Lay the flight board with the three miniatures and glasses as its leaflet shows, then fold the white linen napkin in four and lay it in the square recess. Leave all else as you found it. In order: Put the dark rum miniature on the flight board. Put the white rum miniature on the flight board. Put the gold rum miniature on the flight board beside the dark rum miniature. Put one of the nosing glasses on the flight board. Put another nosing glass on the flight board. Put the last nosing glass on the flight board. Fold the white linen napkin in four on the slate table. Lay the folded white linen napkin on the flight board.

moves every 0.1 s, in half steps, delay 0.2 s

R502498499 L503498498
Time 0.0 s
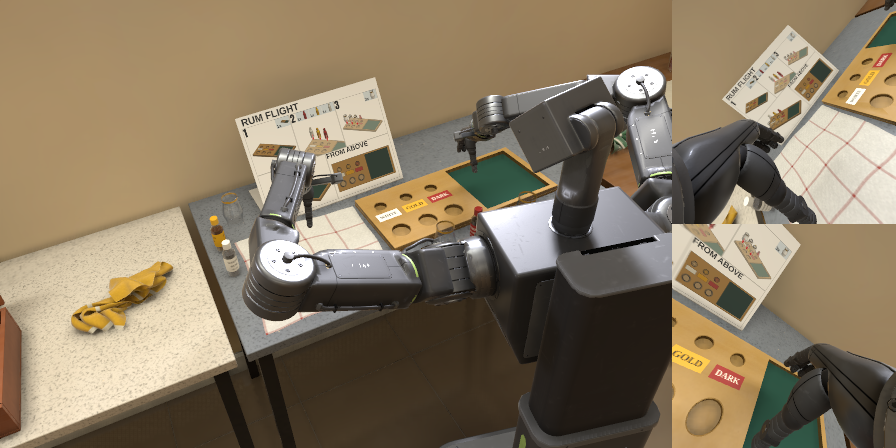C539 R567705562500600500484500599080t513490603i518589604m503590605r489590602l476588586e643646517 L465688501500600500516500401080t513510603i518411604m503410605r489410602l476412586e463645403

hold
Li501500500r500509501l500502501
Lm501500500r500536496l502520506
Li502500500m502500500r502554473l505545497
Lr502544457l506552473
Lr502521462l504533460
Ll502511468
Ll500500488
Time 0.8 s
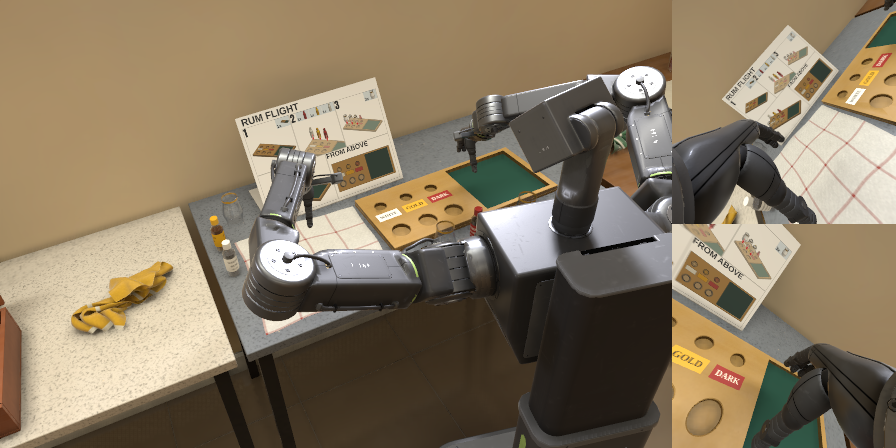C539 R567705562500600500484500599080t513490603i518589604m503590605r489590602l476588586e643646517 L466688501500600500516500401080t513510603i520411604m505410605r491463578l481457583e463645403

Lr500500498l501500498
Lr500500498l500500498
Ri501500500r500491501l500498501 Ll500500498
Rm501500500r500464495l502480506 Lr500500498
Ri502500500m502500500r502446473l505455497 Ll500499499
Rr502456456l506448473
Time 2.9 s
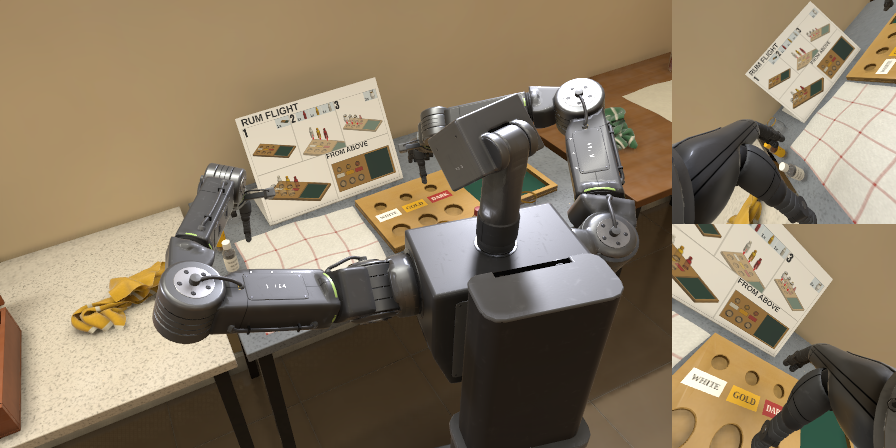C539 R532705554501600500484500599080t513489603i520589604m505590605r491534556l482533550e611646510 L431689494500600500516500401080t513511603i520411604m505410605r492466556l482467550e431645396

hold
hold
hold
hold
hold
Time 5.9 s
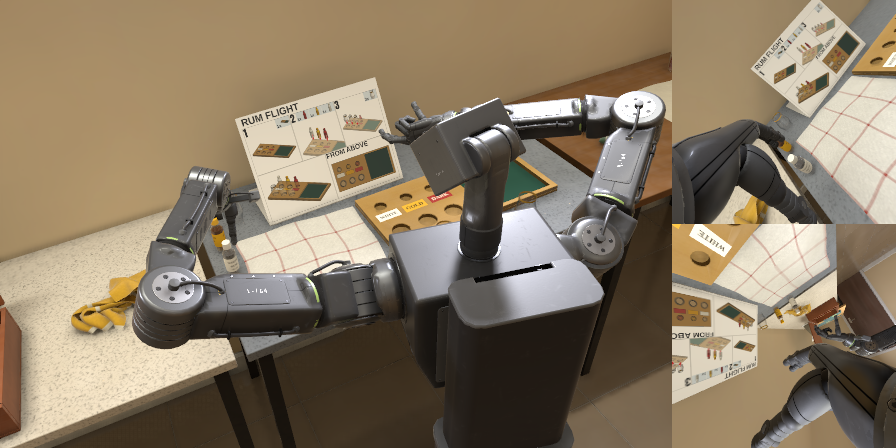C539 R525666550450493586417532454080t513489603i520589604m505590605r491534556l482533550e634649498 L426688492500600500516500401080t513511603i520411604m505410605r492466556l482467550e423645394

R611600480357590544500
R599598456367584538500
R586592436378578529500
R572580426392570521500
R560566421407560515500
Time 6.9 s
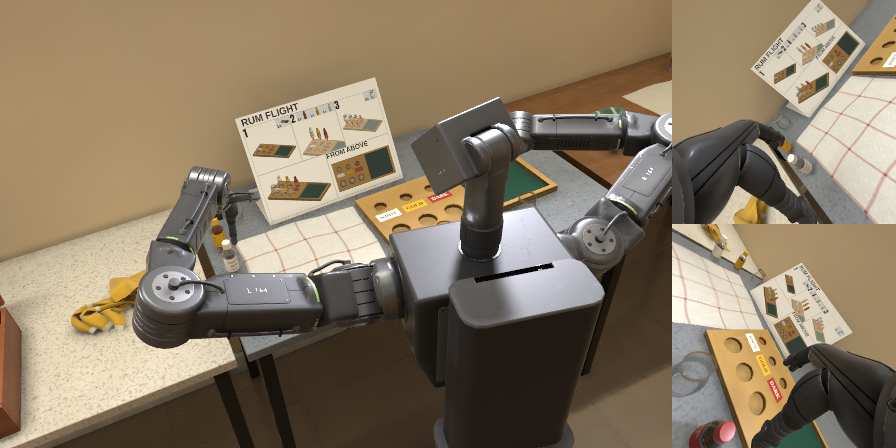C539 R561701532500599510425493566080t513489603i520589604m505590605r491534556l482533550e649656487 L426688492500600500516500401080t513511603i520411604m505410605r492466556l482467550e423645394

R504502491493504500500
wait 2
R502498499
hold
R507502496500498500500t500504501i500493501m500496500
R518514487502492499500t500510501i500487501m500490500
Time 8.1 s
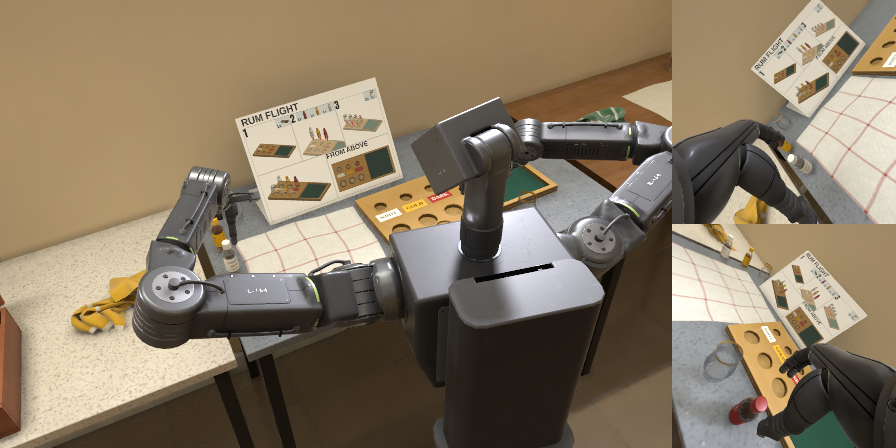C539 R566708526500600500425500566058t513503605i520572606m505576605r491534556l482533550e653660483 L426688492500600500516500401080t513511603i520411604m505410605r492466556l482467550e423645394

Rt500503500i500499500m500499500
Rt500508499i500496499m500498499r500500499
Rt500502500i500499500m500498500r501500500
Rt500506500i500497500m500496500r500500499
Rt500498500i500501500m500500501r500500501
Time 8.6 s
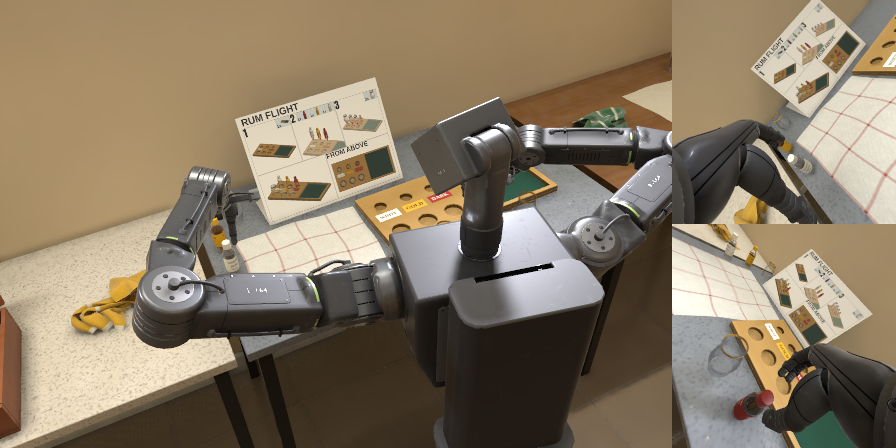C539 R567710525500600501424500565041t513513604i520566605m505568605r491534555l482532550e654662482 L426688492500600500516500401080t513511603i520411604m505410605r492466556l482467550e423645394

R501498497t500498500m500501500
hold
hold
hold
R501518497e497496502
R501538497e496504505
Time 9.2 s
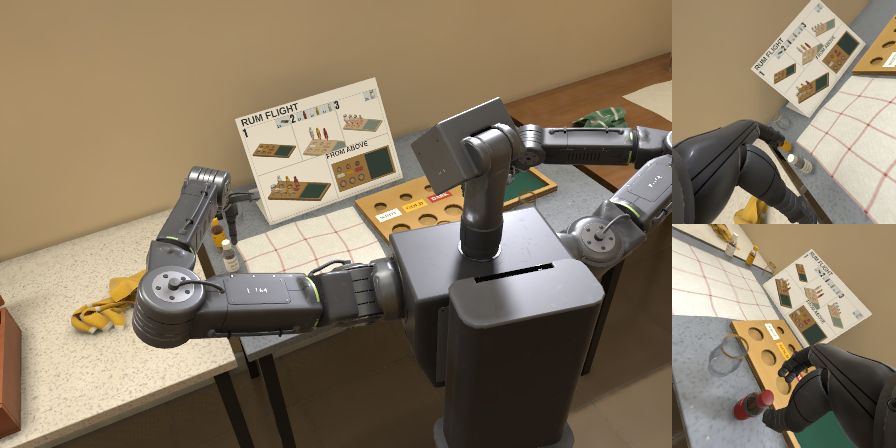C539 R567710525500600501424500565043t513512604i520567605m505567605r492534556l482532550e654662482 L426688492500600500516500401080t513511603i520411604m505410605r492466556l482467550e423645394

R501556497
R501564497
R501564497
R501556497
R501536497
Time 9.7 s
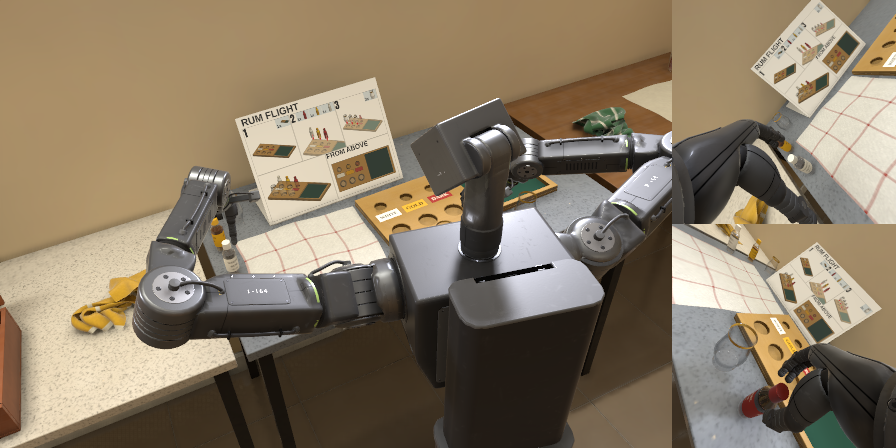C539 R567720525500600500424500565043t513512604i520567605m505568605r492534556l482532550e654663483 L426688492500600500516500401080t513511603i520411604m505410605r492466556l482467550e423645394

hold
R502504499
Rt500503500i500498500m500497500
Rt500505500i500495500m500495500
Rt500505500m500495500
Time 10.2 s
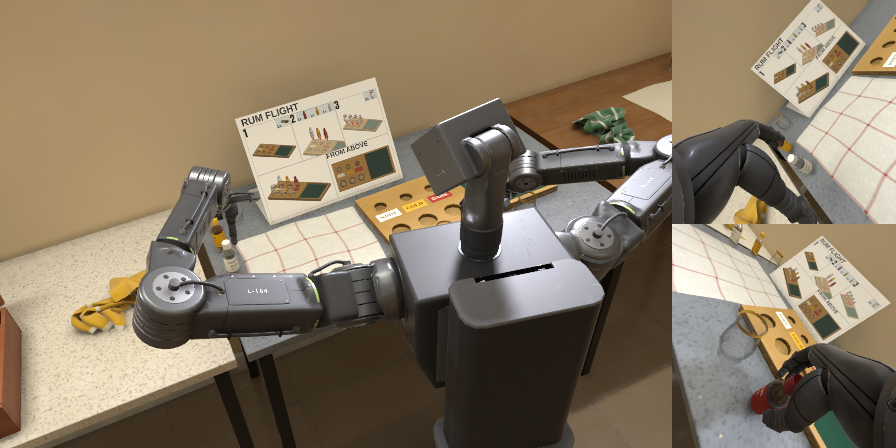C539 R567726525500600500424500565043t513512604i520567605m505567605r492534556l482532550e654666484 L426688492500600500516500401080t513511603i520411604m505410605r492466556l482467550e423645394

Rt500504500i500495500m500495500
Rt500504500i500496500m500495500
Ri500496500m500495500
Rt500504500i500496500m500495500
Rt500499500i500496500m501500500
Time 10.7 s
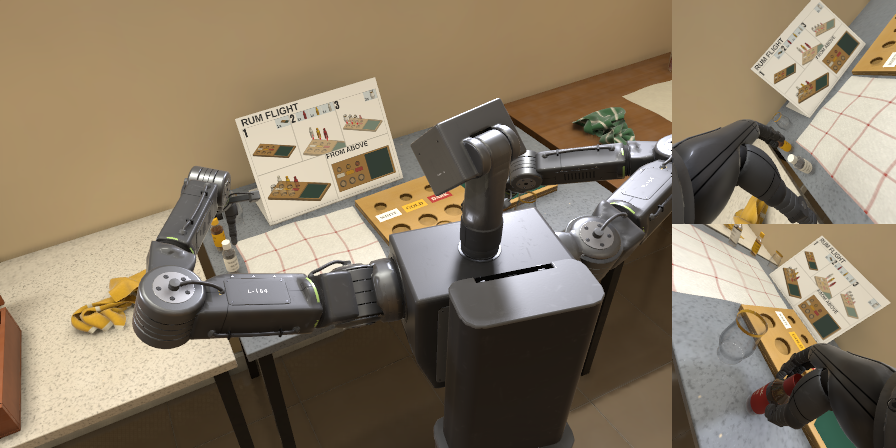C539 R567726525500600501424500565029t513518604i520560605m505560605r492534556l482532550e654666484 L426688492500600500516500401080t513511603i520411604m505410605r492466556l482467550e423645394

Rt500503500i500499500m500499500r500500499
Rt500510498i500497499m500496498r500500498l500501499
Rt501517496i499495498m499492497r500500497l501500498
Rt501513497i499495499m500493498l501500498
R501494497i499494499m500493498r500500498l501500498
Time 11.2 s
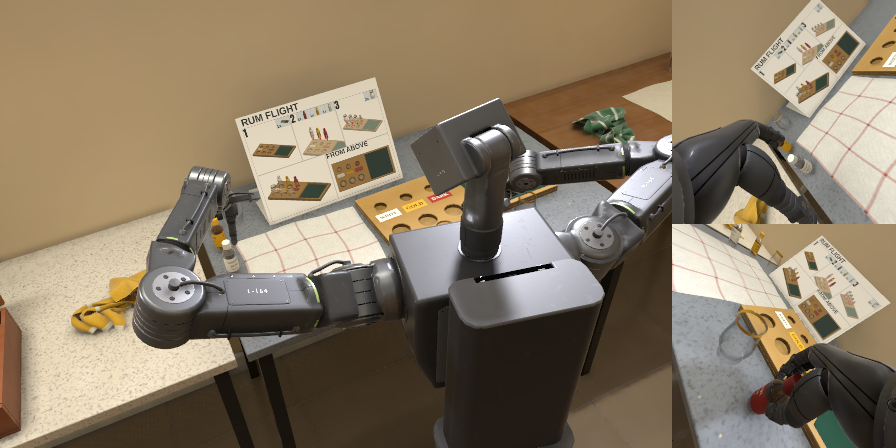C539 R567726525500600501424500565026t513519605i520558605m505558605r492534555l482533549e654666484 L426688492500600500516500401080t513511603i520411604m505410605r492466556l482467550e423645394

R501472497t501512497i499493499r500500498l501500498
R499448503t501513497r500500498
R489436529m500492498r500500498l500500498
R475440561t501515496i499493498r500500498l500500498
R461456592t501517496i499492498m500491497r500500498e445466553
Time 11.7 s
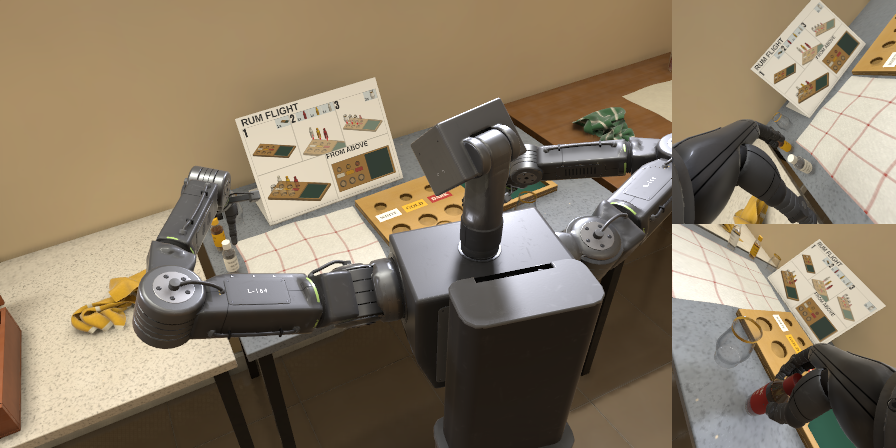C539 R567721526500600501424499565025t513520604i520558605m505558605r492534552l483533546e654665484 L426688492500600500516500401080t513511603i520411604m505410605r492466556l482467550e423645394

R453474610t502518495i499491498r500500498l500501498e429472565
R449486620r500501498e419482568
R450492624e414492566
R450494624t501518495l500501499e409500562
R448494625
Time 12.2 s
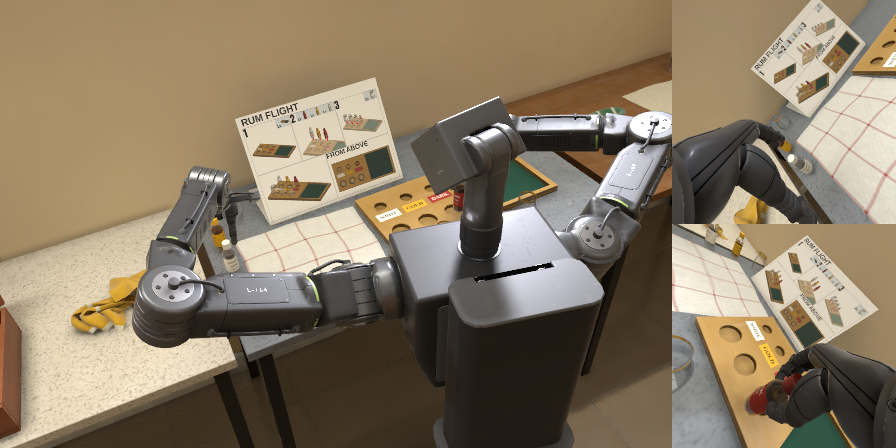C539 R558714547500600500424501565025t513520604i520558605m506557605r492534548l482534543e643659494 L426688492500600500516500401080t513511603i520411604m505410605r492466556l482467550e423645394

R449494622r499501499 L501498497
R452500616
R464518590
R478534557
R491532528
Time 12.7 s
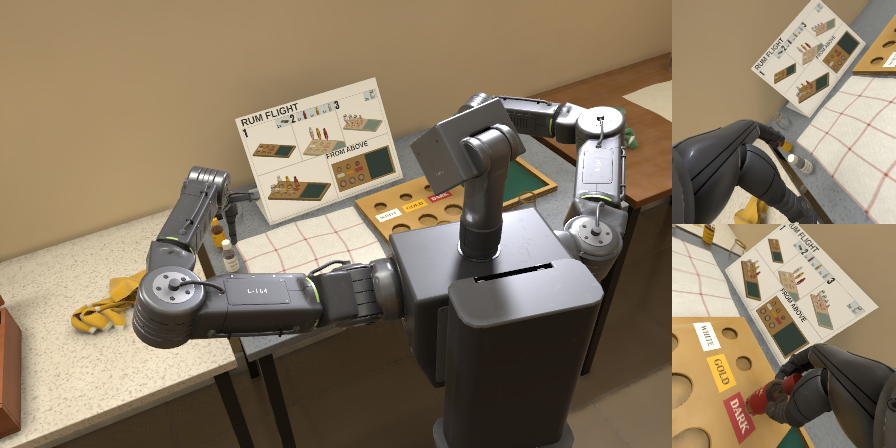C539 R548713573500600499424501565025t513520604i520558605m506558605r491535547l482535543e622661507 L426688492500600500516500401080t513511603i520411604m505410605r492466556l482467550e423645394

hold
hold
hold
hold
R504512500
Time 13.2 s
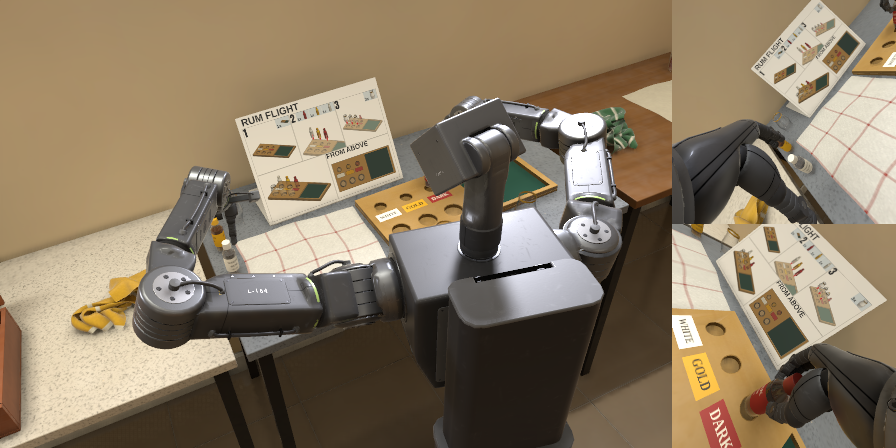C539 R546718579500600500424500565025t513520604i520558605m506558605r491535547l482535543e615666511 L426688492500600500516500401080t513511603i520411604m505410605r492466556l482467550e423645394

R504524500501500502500e498506501
R504534500
R504534500
R503524498
hold
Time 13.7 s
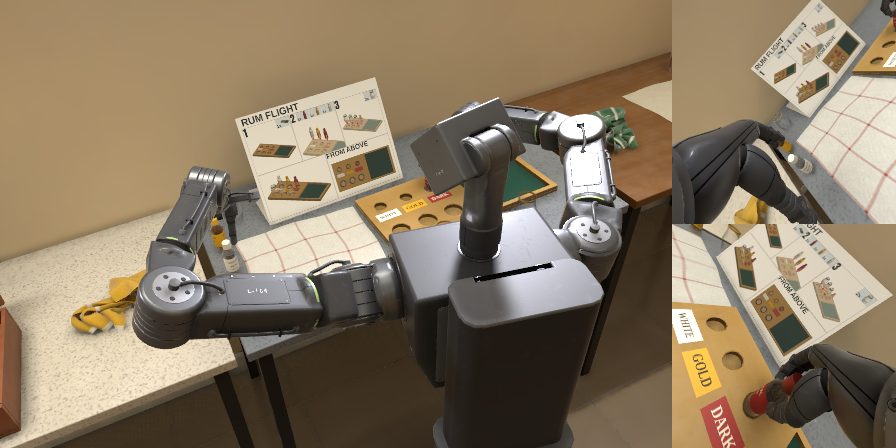C539 R546722579499600501424499565025t513520604i520558605m506558605r491535547l482535543e615667511 L426688492500600500516500401080t513511603i520411604m505410605r492466556l482467550e423645394

hold
R502504499
hold
hold
Rt501509498i499496499m500495499 L491514517t500495501i500508501m500506500
R502500499t500501500i500500501m500499500 L478530538t500489501i500514501m500511500
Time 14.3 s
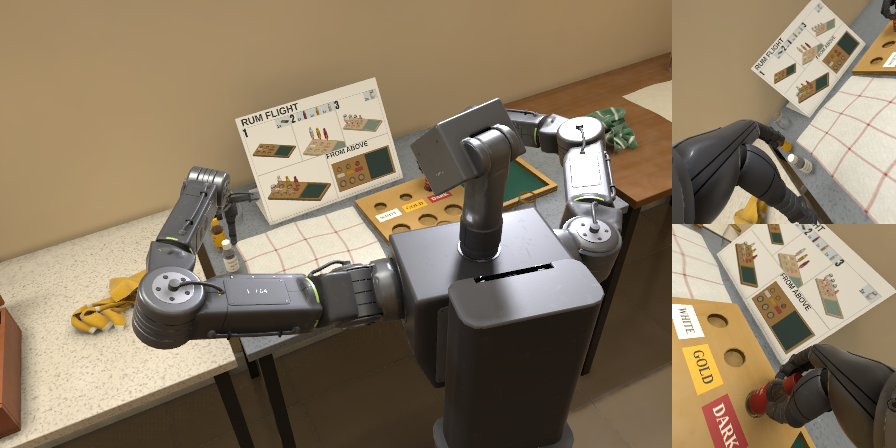C539 R546724579499600501424499565025t513520604i520558605m506557605r491535547l482535543e615668511 L426688492500600500516500401080t513511603i520411604m505410605r492466556l482467550e423645394

R502480499t500499500i500501500m500501500 L463550563t500489501i500514501m500512500
R502454499t500499500i500501500m500502500 L455560577t500487500i500511500m500512500
R502432496t500498500i500502500m500502500 L454562575t500488500i500505500m500512500
R503422494t500498500i500503500m500503500 L460558567t500495500i500504500m500505500
R508418491t500494500i500507500m500507500r500499503l500500502 L465556555t500494500i500504500m500505500e470658568
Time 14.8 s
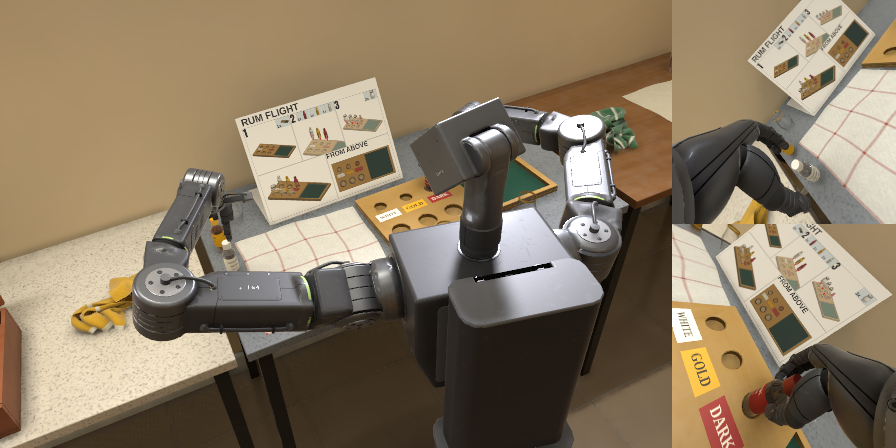C539 R546720579499600501424499565029t513518605i520559606m506559606r491535547l482535543e615667511 L419697503500600499515499401057t513496605i520428606m505425605r492466556l482467550e418652404

R521410481t500496500l500499502 L474558538503498501500i500502500m500501500e483640551
R535402468500502500500r501498504l500498505 L481558523t500490499i500504499m500504499r500500498l500500499e495596531
R552404451500504500500r500500505l500499503 L493540508t500499500i500501500m500501500r500500499l500501500e500546516
R571418435r500500504 Lt500494499i500505499m500505499r500500499e501520509
R587446422497504499500l501500501 L503504498t500503500i500499500m500500501r500500501
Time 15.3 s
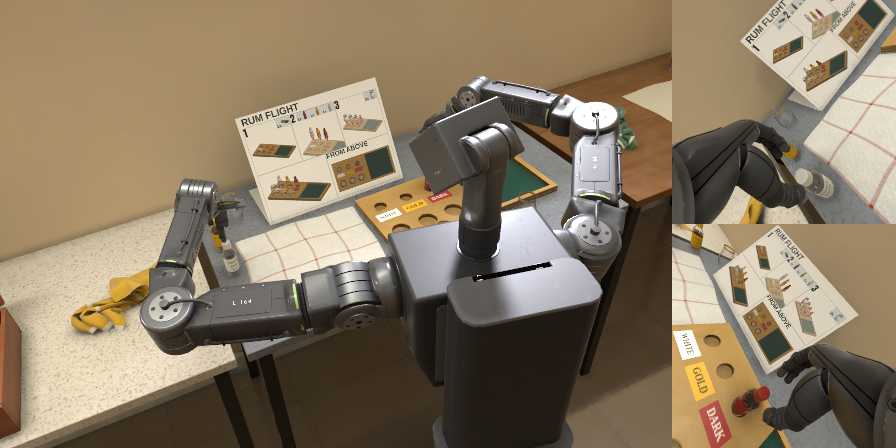C539 R549702576499600501425499566040t513513605i520566606m506566606r492533551l482533546e619659508 L413709514501600500516500401040t513486604i520433605m505432605r492466555l482467549e412677416

R595472417497506499500r500500502l501500501e598488438 Li500499500
R598490413497506499500l500500501e600498430
R598498413497506499500l500500501
R592502416497506499500l500500501
R583502424l500500501
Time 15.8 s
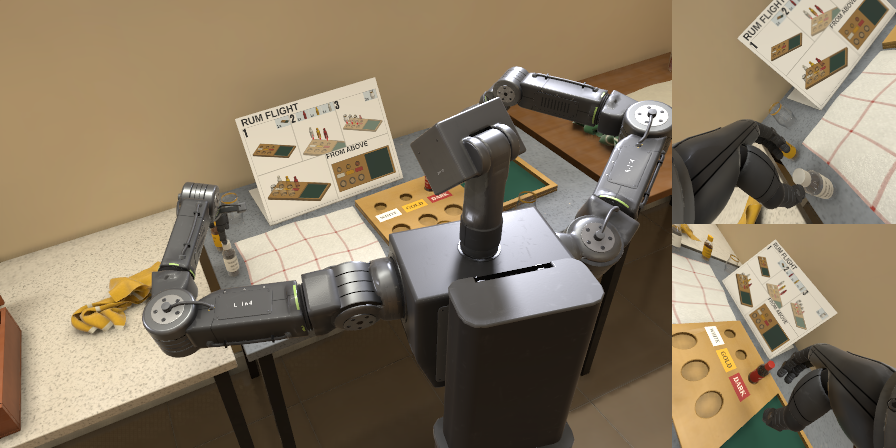C539 R567692559500600502428498569041t513513605i520566606m506567606r492534555l482533548e639654496 L413711514500600500516500401042t513488604i520433605m505433606r492466556l482468550e412679417

R570500437497504499500
R556500449
R535500468l501500501
hold
hold
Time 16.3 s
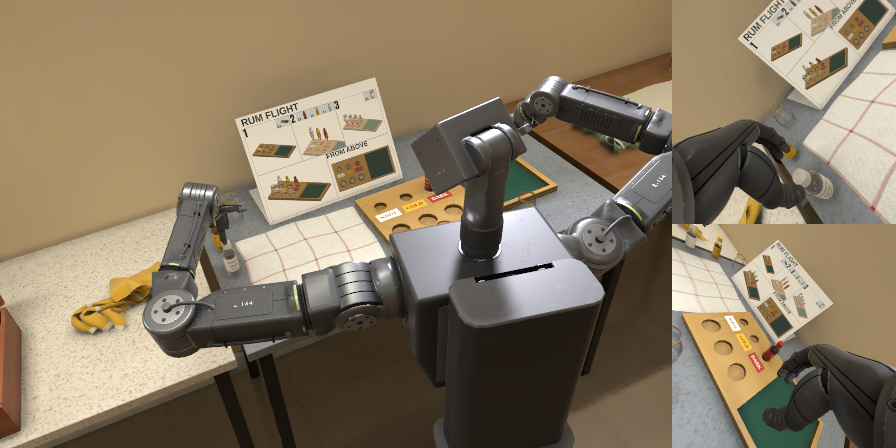C539 R582692545500600501430499571041t513513605i520566606m506567606r492534556l482533549e655658481 L413711514500600500516500401042t513488604i520433605m505433606r492466556l482468550e412679417

hold
hold
hold
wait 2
L501496495
hold
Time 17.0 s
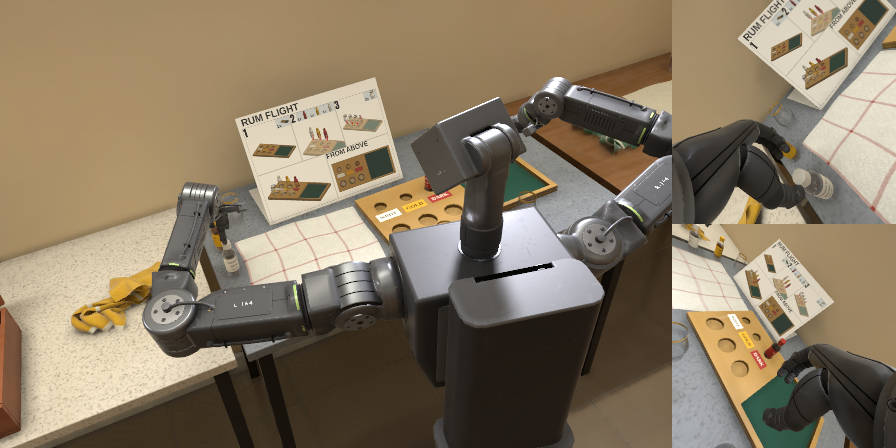C539 R583693544500600500430500571041t513513605i520566606m506567606r492534556l482533550e656659479 L413711514500600500516500401042t513488604i520433605m505433606r492466556l482468550e412679417

hold
hold
hold
L499518494
L498538492
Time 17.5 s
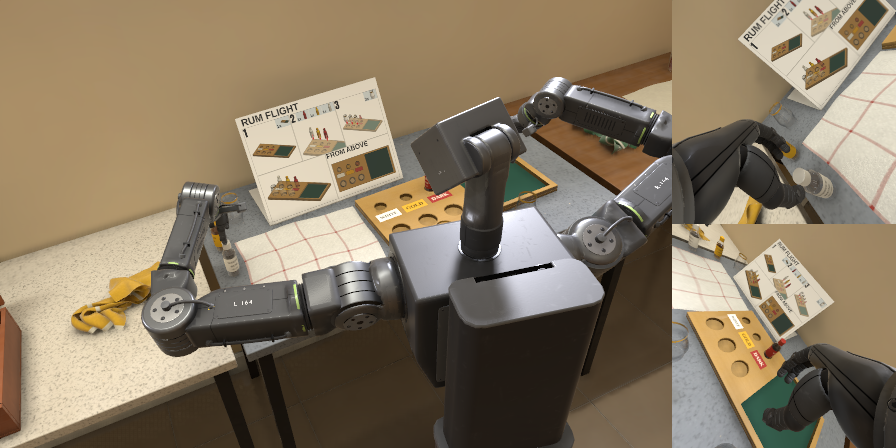C539 R583693544500600500430500571041t513513605i520566606m506567606r492534556l482533550e656659479 L413710514500600500516500401042t513488604i520433605m505433606r492466556l482468550e412678416

L498556492
L500564496
L501562497
L501554497
L501536497
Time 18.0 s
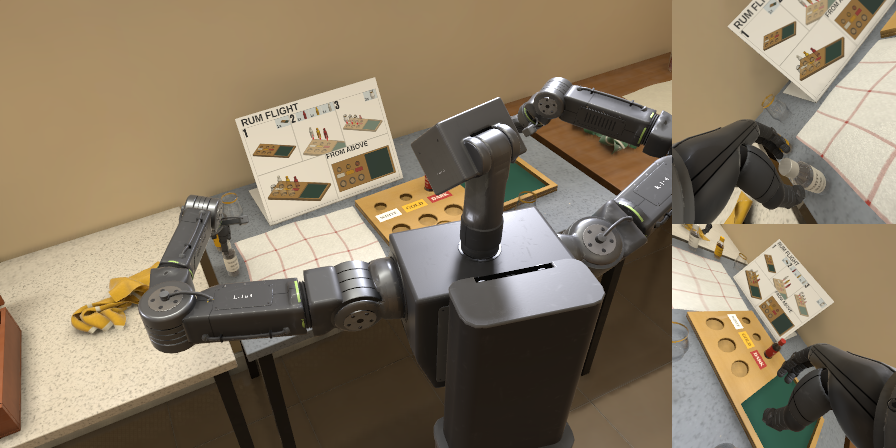C539 R584693544500600500430500571041t513513605i520566606m506567606r492534556l482533550e656659479 L413720513500600500516500401042t513488604i520433605m505433606r492466556l482468550e412673415

hold
hold
Lt500497500i500503500m500504499
Lt500495500i500505500m500506499
hold
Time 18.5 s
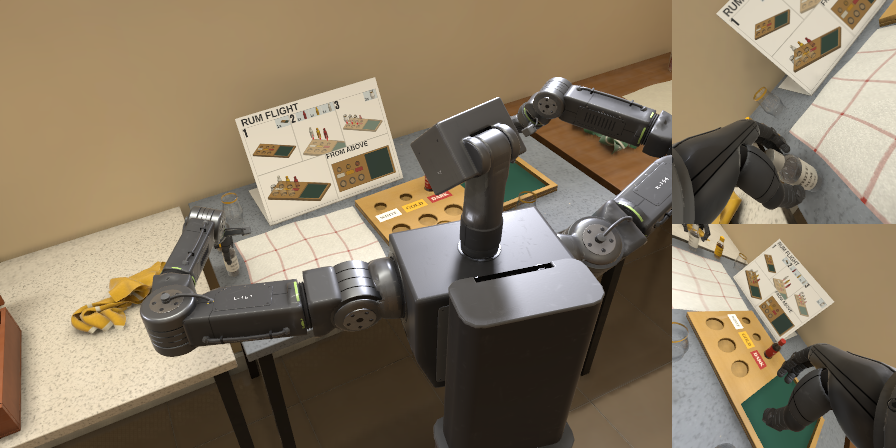C539 R583693544500600500430500571041t513513605i520566606m506567606r492534556l482533550e656659479 L413726513500600500516500401042t513488604i520433605m505433606r492466556l482468550e412675415

Lt500496500i500505500m500505500
Lt500496500i500505500m500504500
Li500505500m500504500
Lt500497500i500505500m500504500
Lt500501500i501500500m500504500
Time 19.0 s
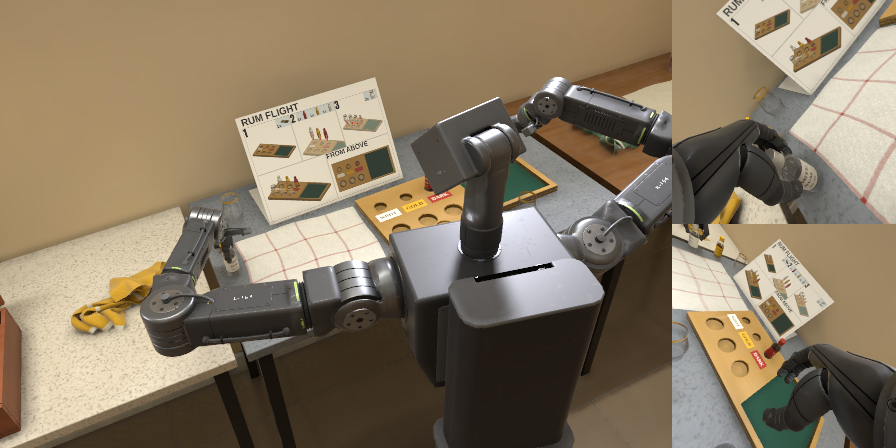C539 R583693544500600500430500571041t513513605i520566606m506567606r492534556l482533550e656659479 L413726513500600500516500401029t513482604i520440605m505441605r492466556l482468550e412676415

Lt500496500i500502500m500501500l501499500
Lt501488498i499504499m500503499r500500498l501499498
Lt501481495i499508498m500506497
Li499509498m500508497r500500497
L501494497t501482495i499511497m500510497l500500498
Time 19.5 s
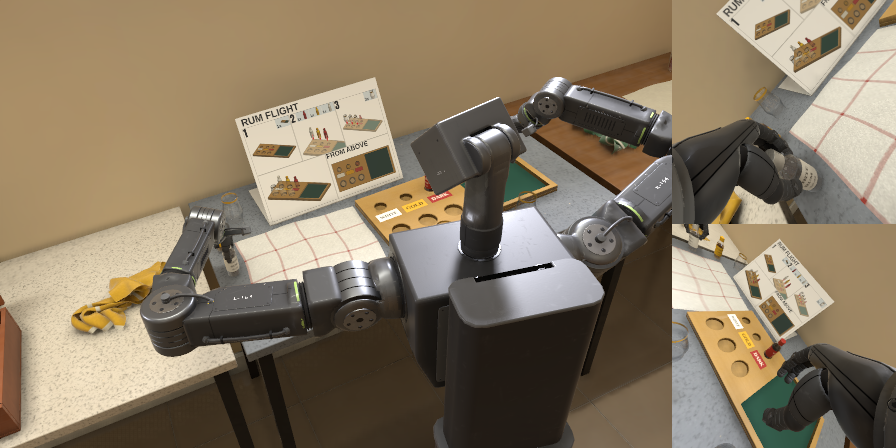C539 R583693544500600500430500571041t513513605i520566606m506567606r492534556l482533550e656659479 L413726513500600500516500401026t513481604i520442605m505442605r492466555l482467549e412675415

L501472497r500500498
L501446502r500500498l500500498
L509428523r500500498l500500498e503574533
L519424549500504500500e508610574
L533432580500506500500t502482495r500500498l500499498e515602618
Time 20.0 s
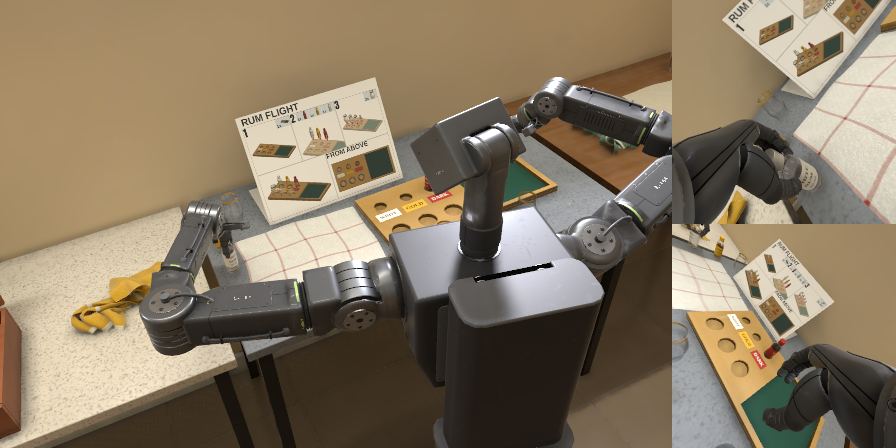C539 R583693544500600500430500571041t513513605i520566606m506567606r492534556l482533550e656659479 L413721514500600500516500401024t513480604i521443605m506443605r492466551l482467546e412675415

R502500499 L545442606500510500500e521560640
L559452614500510500500e526522640
L570458612501512502500r500499498l500499499e527492626
L584466601501512502500e529476613
L594474591501512502500e528466597
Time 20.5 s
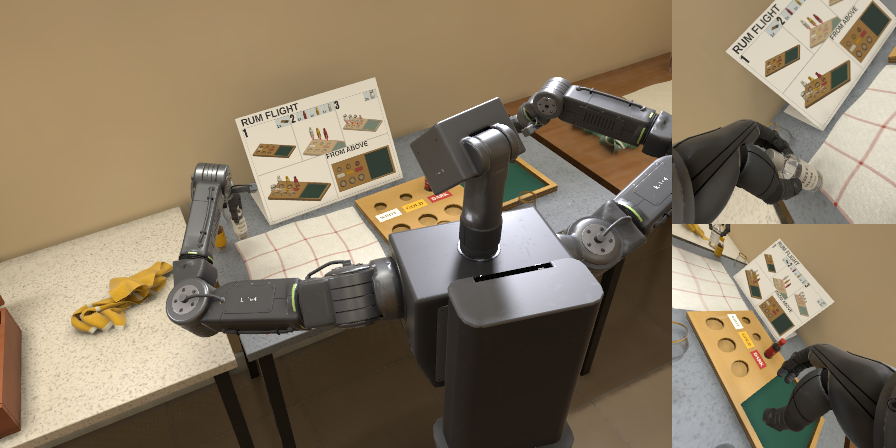C539 R583693544500600500430500571041t513513605i520566606m506567606r492534556l482533550e656659479 L420709532501600500511499401024t513480604i521443605m506443605r492466549l482466544e416691436

L606484579501512502500e529466582
L613492571503512501500e530460575
L619496565503512501500e532456571
L620498562503512501500m499509496r500499499e538464570
L619498561502512499500e547470572
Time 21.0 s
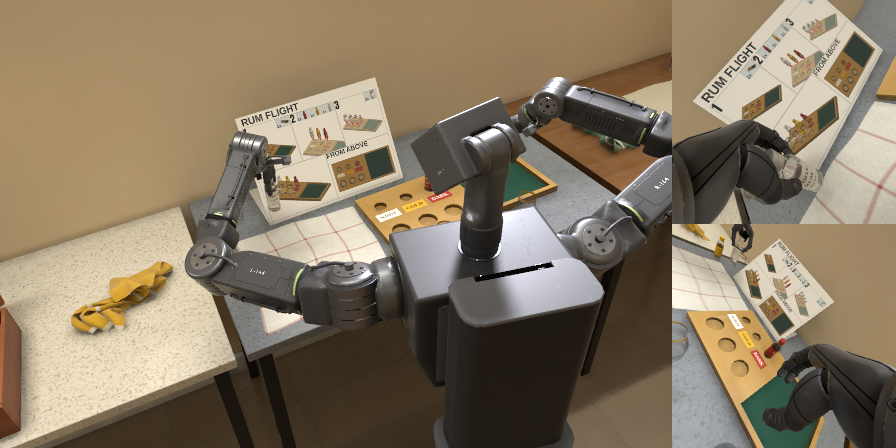C539 R584693544500600500430500571041t513513605i520566606m506567606r492534556l482533550e656659479 L442705550500600499502499400024t513480604i521443605m506443605r492466548l482465543e422685457

L620498560502512499500e553470576
Re498496501 L621500557502512499500
L623502553502512499500
L627506540502512499500
L630514524502512499500
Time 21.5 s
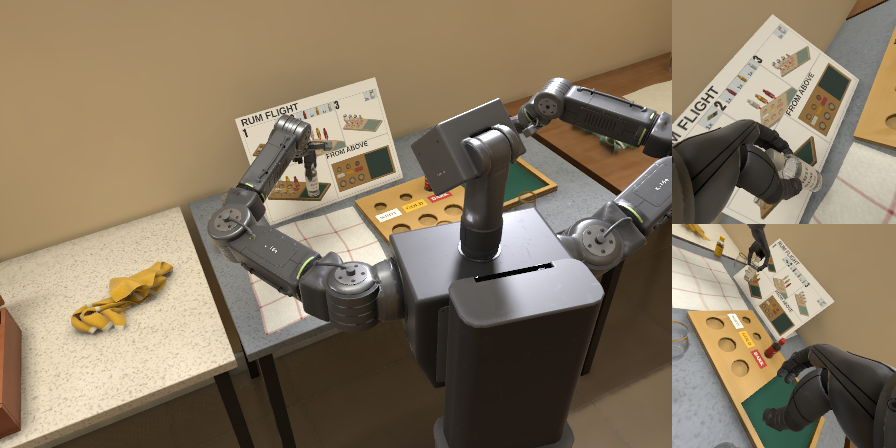C539 R584693544500600500430500571041t513513605i520566606m506567606r492534556l482533550e656660479 L467705563500600499493499400024t513480604i521443605m505443605r492465547l482465543e432678472

L630522505502512499500
L628526490500510500500
L623530477500510500500
L616536472500508500500e540514525
L585544476502506499500e526502517
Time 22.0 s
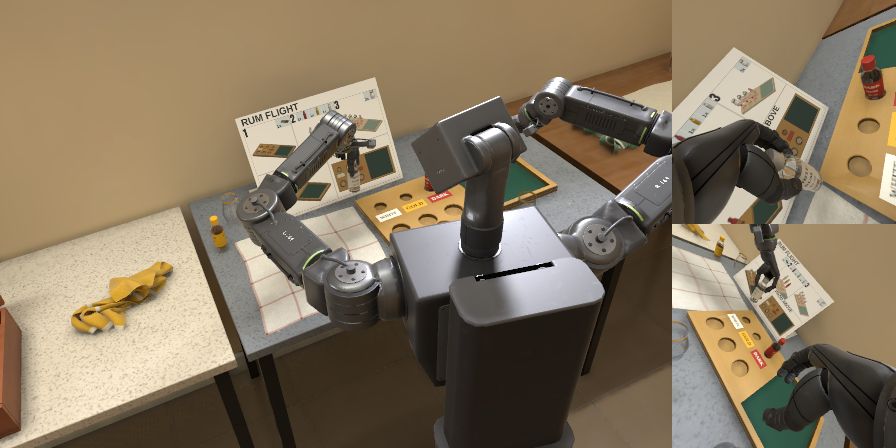C539 R584693544500600500430500571041t513513605i520566606m506567606r492534556l482533550e656659479 L495709566500600500485500401024t513480604i521443605m505443605r492465547l482465543e445678483

L553548483
L523536489
hold
hold
L499500498
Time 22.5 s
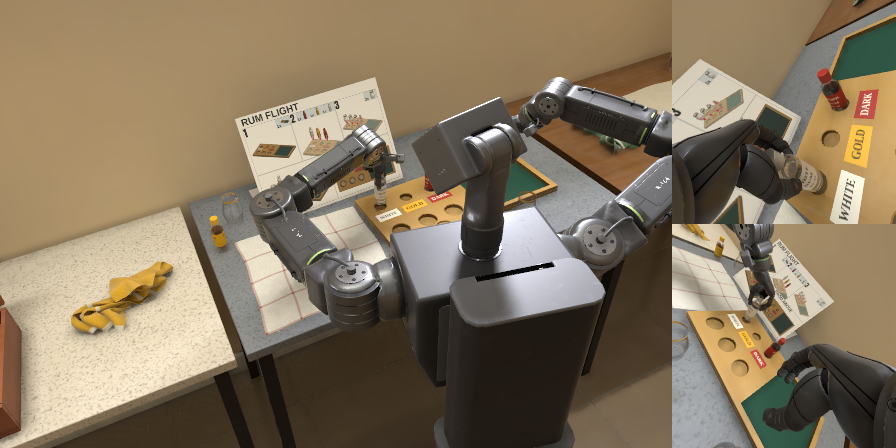C539 R584693544500600500430500571041t513513605i520566606m506567606r492534556l482533550e656659479 L510718563500600500482500402024t513480604i521443605m505443605r492465547l482465543e451680487

L499498498
hold
hold
hold
L496498498
L495498499
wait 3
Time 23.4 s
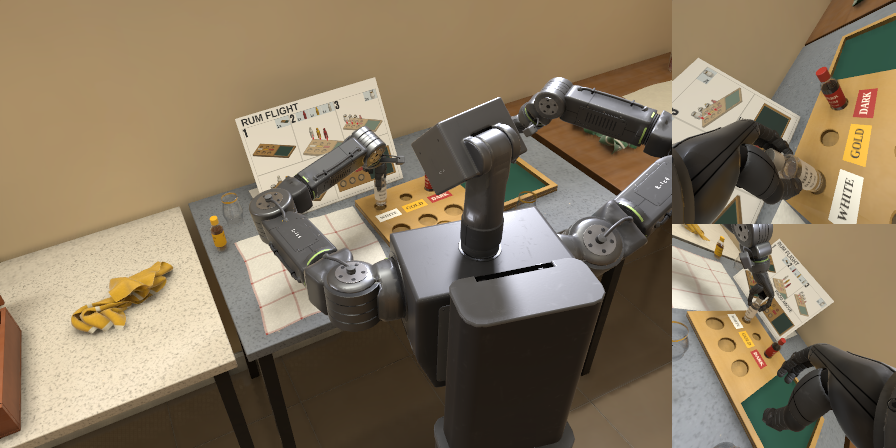C539 R584693544500600500430500571041t513513605i520566606m506567606r492534556l482533550e656659479 L509718563500600500482500402024t513480604i521443605m505443605r492465547l482465543e450681487

L497508499
L496520500
L496530500
L497532499
L499524498
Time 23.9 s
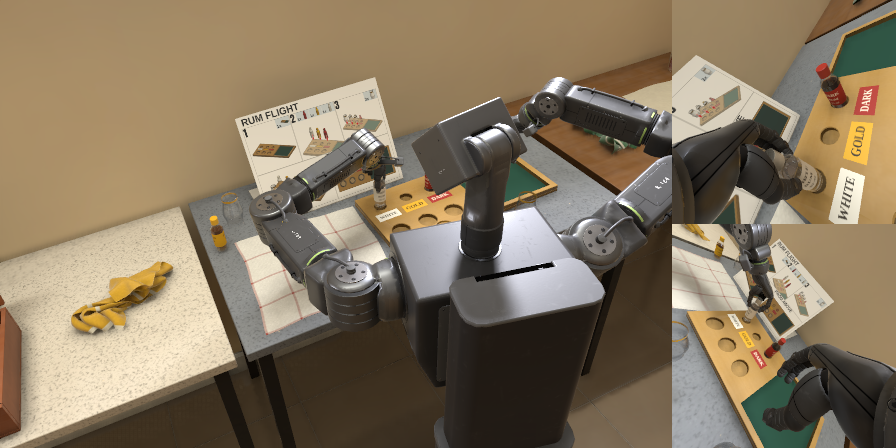C539 R584693544500600500430500571041t513513605i520566606m506567606r492534556l482533550e656659479 L509720563500600500482500402024t513480604i521443605m505443605r492465547l482465543e450681487

hold
hold
L498500497
hold
hold
Lt500491498i499505499m500504499
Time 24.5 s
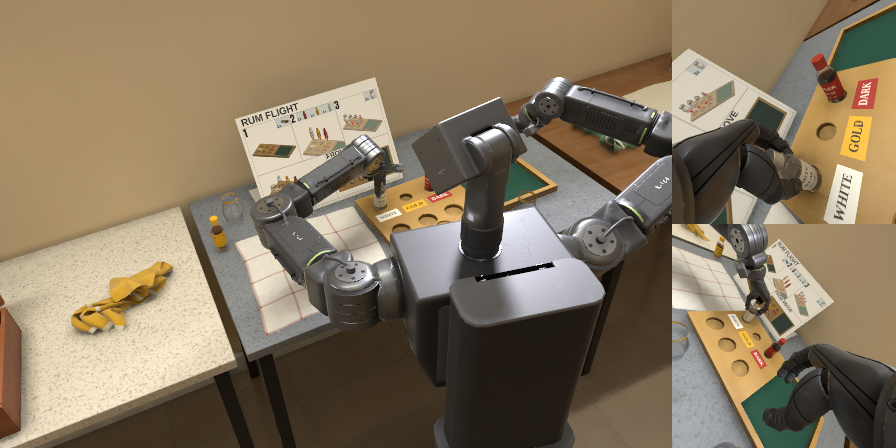C539 R584693544500600500430500571041t513513605i520566606m506567606r492534556l482533550e656659479 L509724563500600500482500402024t513480604i520443605m505443605r492465547l482465543e450684486

Lt499500500i500501500m500501500
Lt500501500i500499500m500499500
Lt500501500i500498500m500498500
Lt500501500i500497500m500498500
Lt500502500i500497500m500497500
Lt500503500
Lt500501500i500498500m500498500r500500501l500500501
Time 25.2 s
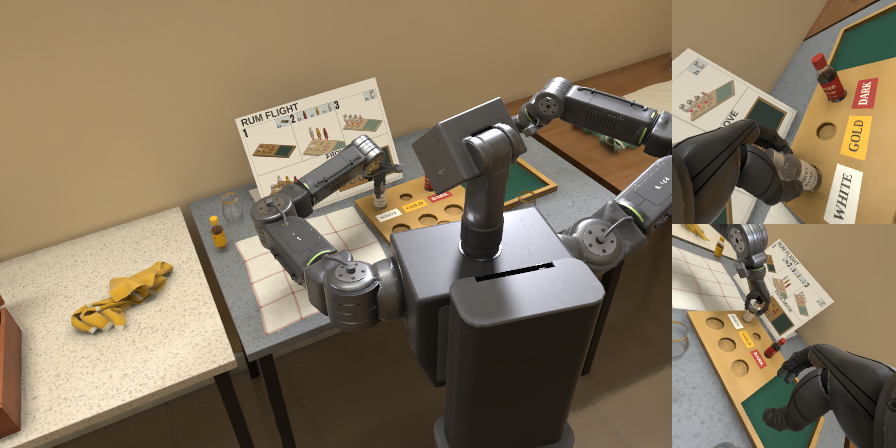C539 R584693544500600500430500571041t513513605i520566606m506567606r492534556l482533550e656659479 L509724563500600500482500402030t513483604i521440605m505441605r492465547l482465543e450684486

Lm500498500r500501505l500502502
Lr500501504l501503503
L499484498t500503500i499496500m500496500l501501504
L499458498m500496500r500500502
L495430496l500500502
L490408494i500499500r500500502
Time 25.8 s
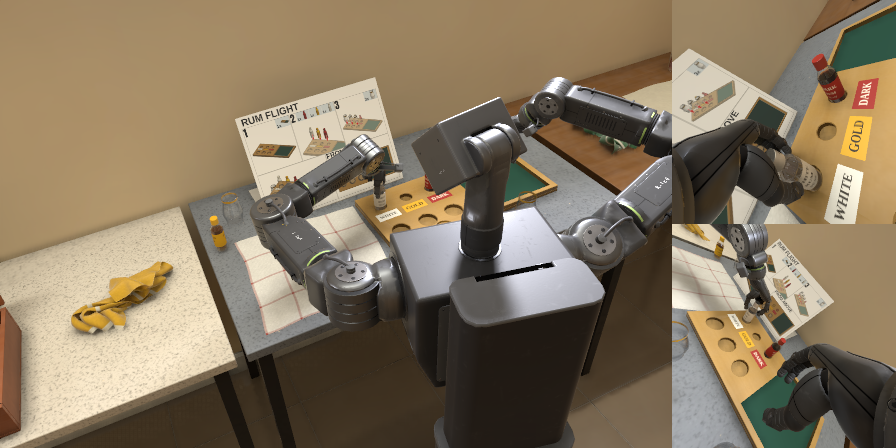C539 R584693544500600500430500571041t513513605i520566606m506567606r492534556l482533550e656659479 L509723563500600500482500402037t513485604i520436605m505436605r492466551l482467547e450684486

L465412488t500502500i500499500m500499500l500500501e481456490
L428432479r500500502l500500502e456468472
L393460472t500501500e432480451
L374482467
L368492463r500500501
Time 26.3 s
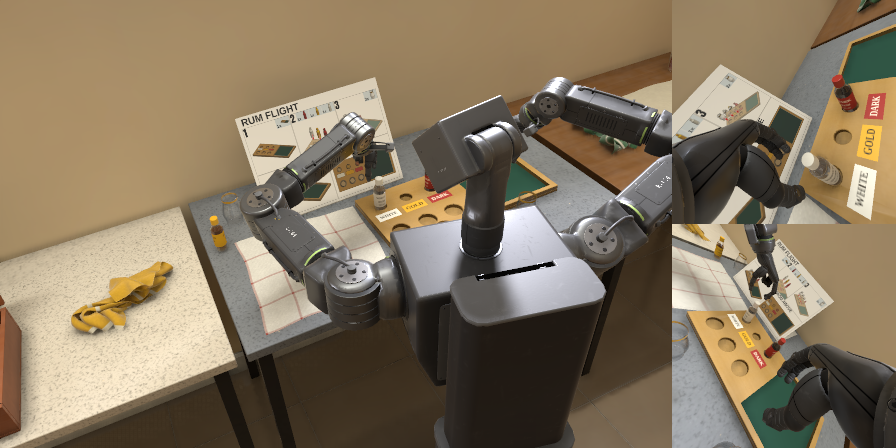C539 R584693544500600500430500571041t513513605i520566606m506567606r492534556l482533550e656659479 L501707561500600500482500402042t512488604i520433605m505433605r492466554l482467549e447676485

L366496464
L366498464
L366498464
L368498463
L368498463e457498435
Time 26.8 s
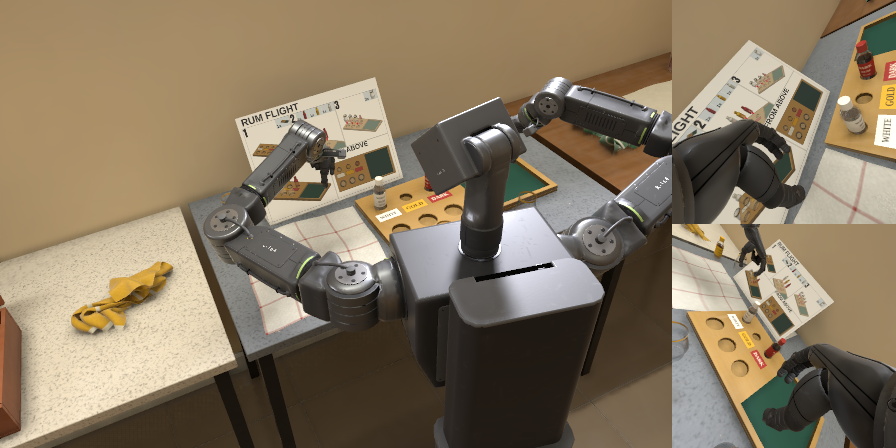C539 R584693544500600500430500571041t513513605i520566606m506567606r492534556l482533550e656659479 L473706555500600501482501402042t512488604i520433605m505433605r492466555l482467550e430676470

L368498463e464498438
L368498463e469494442
L369498465
L369498465
L369496465
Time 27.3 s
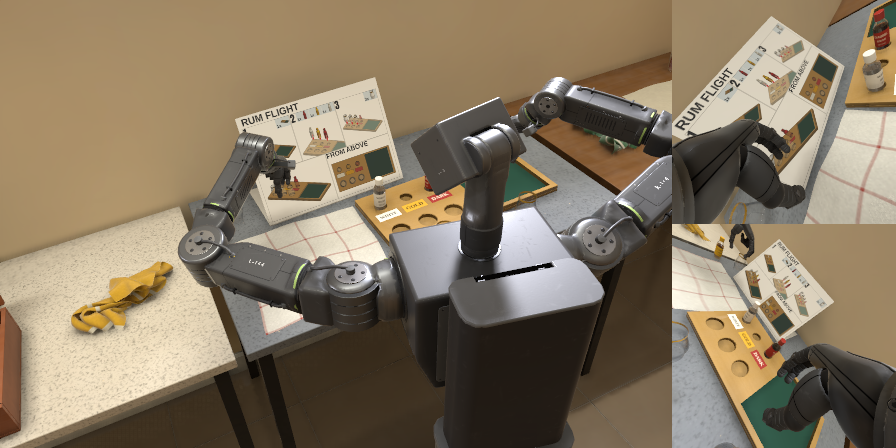C539 R584693544500600500430500571041t513513605i520566606m506567606r492534556l482533550e656659479 L444706548500600500482500402042t512488604i520433605m505433605r492466555l482467550e421677456

L368496463
L369498465
L371500464
L390510469
L421526476
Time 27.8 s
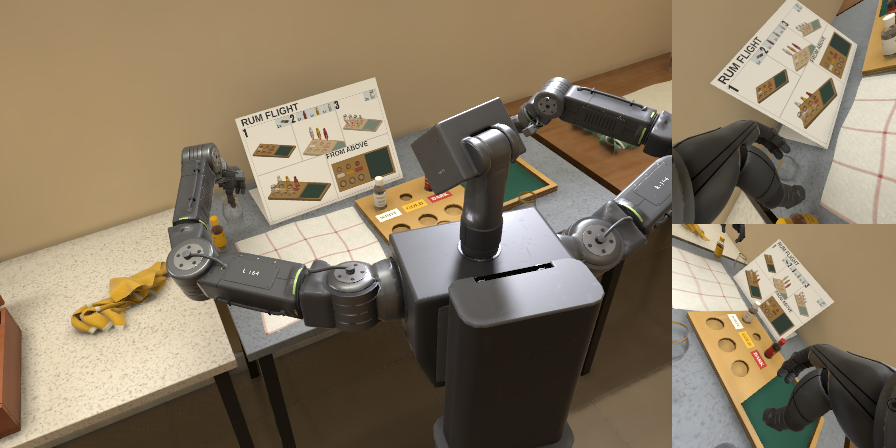C539 R584693544500600500430500571041t513513605i520566606m506567606r492534556l482533550e656659479 L416705542501600500482500402042t512488604i520433605m505433605r492466555l482467550e417677447

L455532487
L480524493
hold
hold
hold
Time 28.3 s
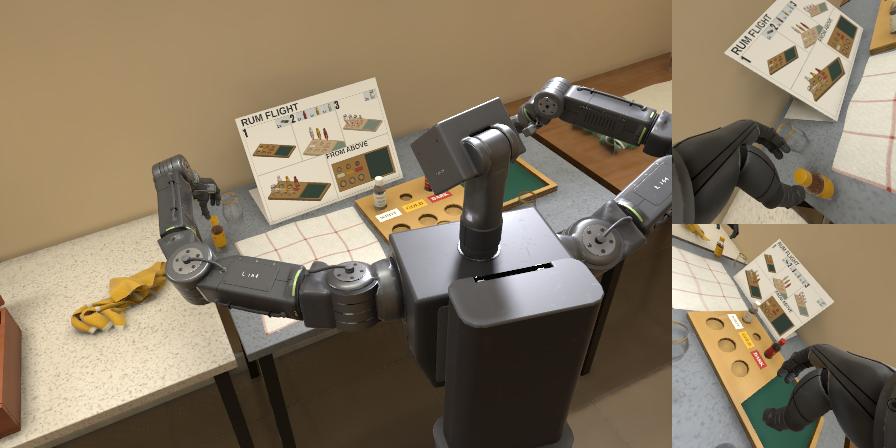C539 R584693544500600500430500571041t513513605i520566606m506567606r492534556l482533550e656659479 L402710538500600500482500402042t512488604i520433605m505433605r492466555l482467550e417678446

hold
hold
L503498498
L506498499
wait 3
L501518497
